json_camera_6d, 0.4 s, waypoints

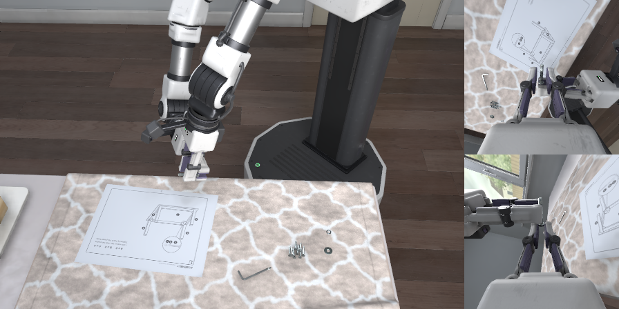R -68 36 967, 34 69 -64, -30 72 62, 10. L -94 33 937, -27 72 64, -34 -69 64, 17. Camera 1598, -2 -68 -74
{"right": {"position": [-0.068, 0.036, 0.967], "rotation": [-0.890, 0.019, -0.456, -0.302, 0.725, 0.619], "gripper": 0.010}, "left": {"position": [-0.094, 0.033, 0.937], "rotation": [-0.901, 0.047, -0.431, -0.341, -0.688, 0.640], "gripper": 0.017}}

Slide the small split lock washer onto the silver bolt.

{"right": {"position": [-0.068, 0.036, 0.967], "rotation": [-0.891, 0.010, -0.455, -0.307, 0.725, 0.617], "gripper": 0.000}, "left": {"position": [-0.086, 0.025, 0.929], "rotation": [-0.903, 0.052, -0.426, -0.341, -0.689, 0.640], "gripper": 0.017}}
